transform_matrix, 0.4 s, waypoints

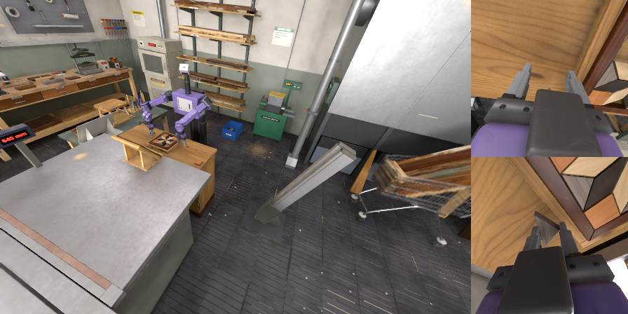R 522 -160 79, 0 0 -100, 50 87 0, 37. L 504 207 67, 0 0 -100, 0 -100 0, 66. Base. Camera 1637 1173 1115, -73 -24 -64, -39 92 10
right matrix: -0.868 0.496 0.000 0.522 0.496 0.868 -0.005 -0.160 -0.002 -0.004 -1.000 0.079; gripper: 0.037
left matrix: 1.000 -0.002 -0.001 0.504 -0.002 -1.000 -0.001 0.207 -0.001 0.001 -1.000 0.067; gripper: 0.066
base: 0.000 0.000 0.000

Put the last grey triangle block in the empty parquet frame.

right matrix: -0.426 0.905 -0.004 0.470 0.905 0.426 0.002 -0.067 0.004 -0.003 -1.000 0.081; gripper: 0.027
left matrix: 1.000 -0.001 0.000 0.551 -0.001 -1.000 0.003 0.313 0.000 -0.003 -1.000 0.064
